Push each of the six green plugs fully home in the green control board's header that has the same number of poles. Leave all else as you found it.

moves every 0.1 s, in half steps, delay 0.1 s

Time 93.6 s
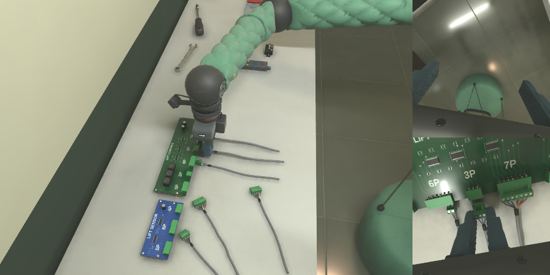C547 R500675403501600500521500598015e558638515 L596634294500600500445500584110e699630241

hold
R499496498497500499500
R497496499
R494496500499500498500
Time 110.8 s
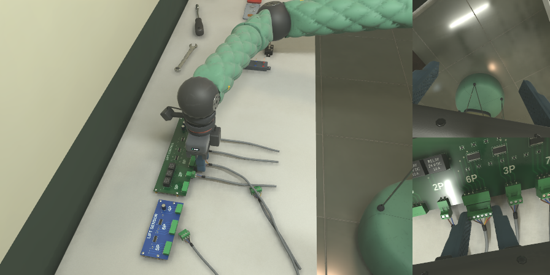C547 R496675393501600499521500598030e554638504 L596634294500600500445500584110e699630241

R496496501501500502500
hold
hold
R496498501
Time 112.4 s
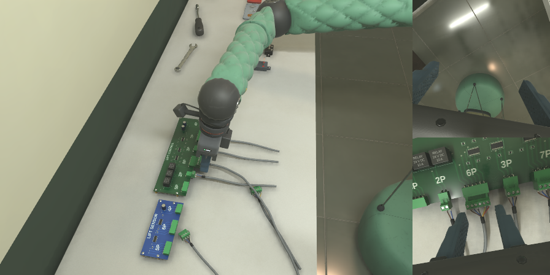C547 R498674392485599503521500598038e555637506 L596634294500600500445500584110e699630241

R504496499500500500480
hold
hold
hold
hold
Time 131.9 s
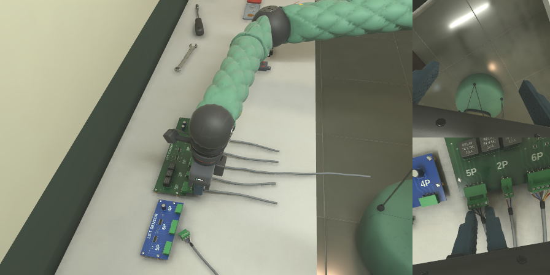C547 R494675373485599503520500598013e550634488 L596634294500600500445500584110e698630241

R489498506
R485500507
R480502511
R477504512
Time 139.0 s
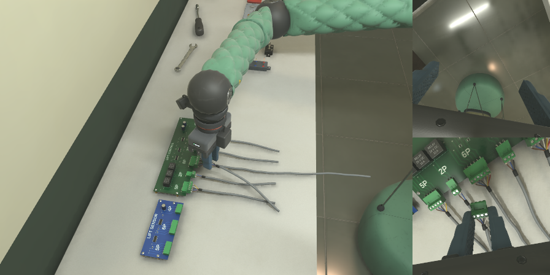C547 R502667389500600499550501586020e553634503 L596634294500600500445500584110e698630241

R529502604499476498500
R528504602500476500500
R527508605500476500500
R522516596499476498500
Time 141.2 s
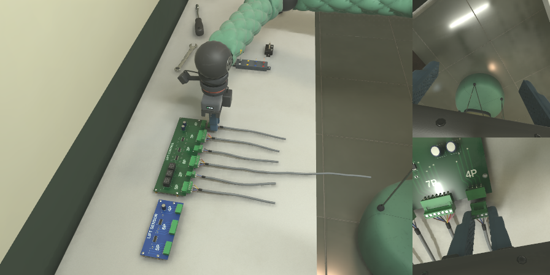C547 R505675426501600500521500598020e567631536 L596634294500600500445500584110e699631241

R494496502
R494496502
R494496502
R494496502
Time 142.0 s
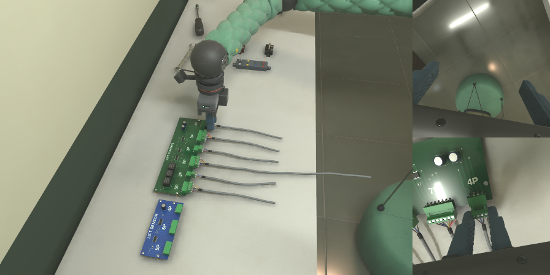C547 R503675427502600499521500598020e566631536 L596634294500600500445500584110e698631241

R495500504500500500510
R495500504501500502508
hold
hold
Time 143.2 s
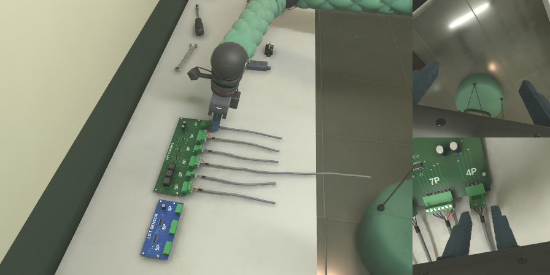C547 R505675426485599503521500598028e568630539 L596634294500600500445500584110e699631241

R503496501498500501481
hold
hold
hold
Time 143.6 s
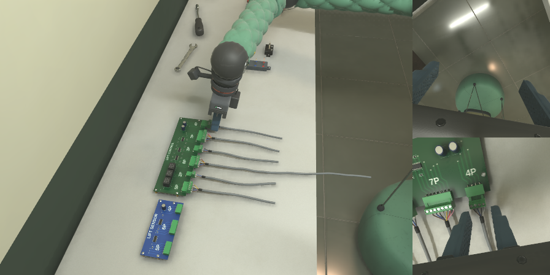C547 R505675426485599502521501598008e568630539 L596634294500600500445500584110e699631241

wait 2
R502496499
R496496501
R491498503
R489498504
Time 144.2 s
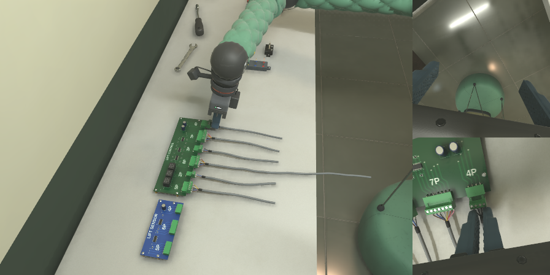C547 R505675426485599502521501598007e568630539 L596634294500600500445500584110e699631241

R485500507
R480502509
R476504510
hold
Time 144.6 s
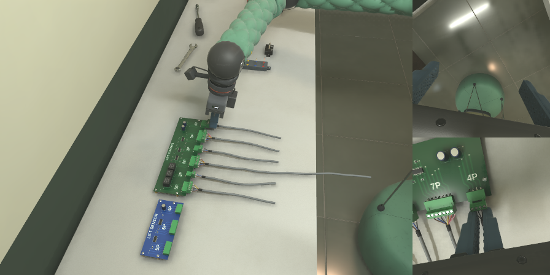C547 R503675427486599502520501598007e568630538 L597633294500600500445500584110e698631241

L500498500
hold
L501498502
R484502508
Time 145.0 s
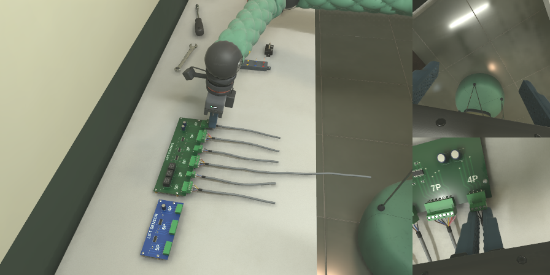C547 R503675427487599502520501598007e568631538 L597634293500600500445500584110e698631241

R495500504
R508494497
R511478496502500506500
R515454493
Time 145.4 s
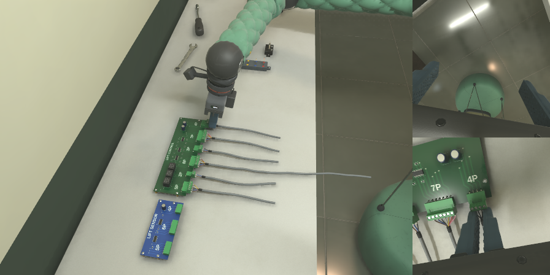C547 R503675427486599502521501598007e568631538 L596634294500600500445500584110e698631241

R511420484499500496500 L506494500
R508396472498500488540
R498390463497500484540
R492394458496500482540e459478429 L502500499
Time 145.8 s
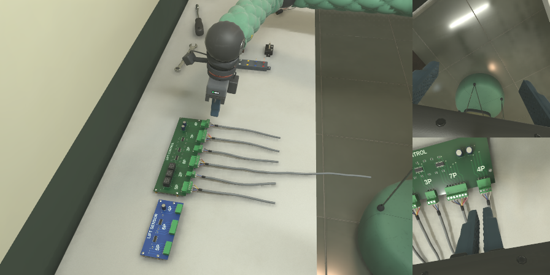C547 R504655422492600501520501598028e563627532 L597633294500600500445500584110e699630241

R495418466497500486540
R499442479499500492540e478478461
R501470491501500496540e488488477 L504496501
R501486497499500498540
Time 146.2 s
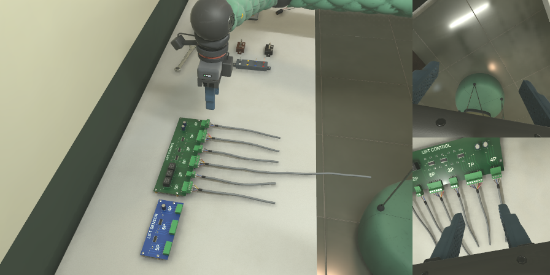C547 R503642417500600500521500598047e559622525 L596634294500600500445500584110e698630241

R502498499500500500540
R502498499501500502540
R504498499500500500523
R504496499500500500500
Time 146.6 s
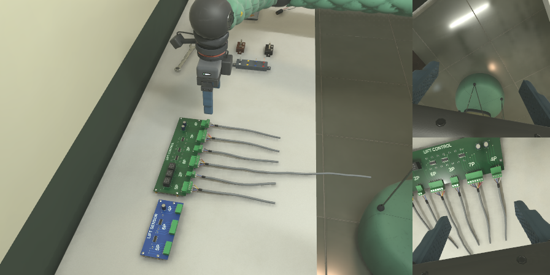C547 R503643416500600500520500598087e559622525 L596634294500600500445500584110e699630241

hold
hold
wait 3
R503496501
hold
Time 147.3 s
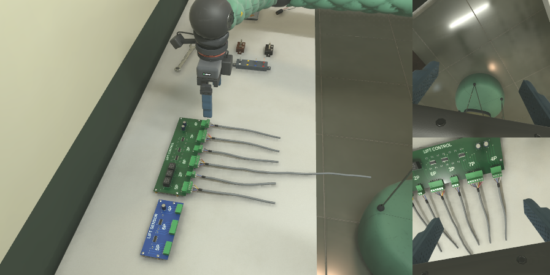C547 R503643417500600500520500598110e559622525 L596634294500600500445500584110e699630241

hold
hold
hold
hold
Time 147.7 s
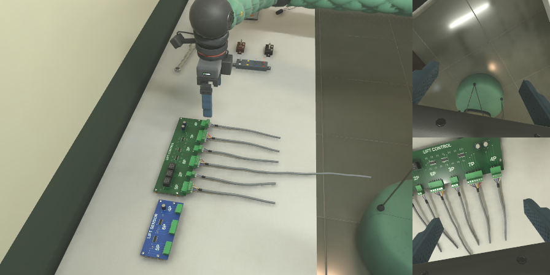C547 R503643417500600500520500598110e559622525 L596634294500600500445500584110e699630241

hold
hold
hold
hold
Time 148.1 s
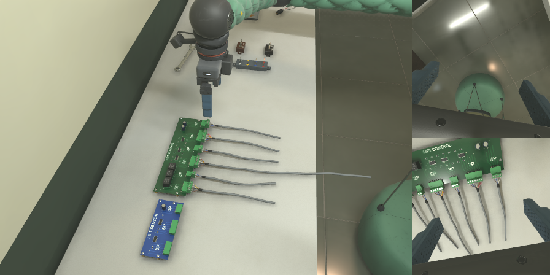C547 R503643417500600500520500598110e559622525 L596634294500600500445500584110e699630241

done
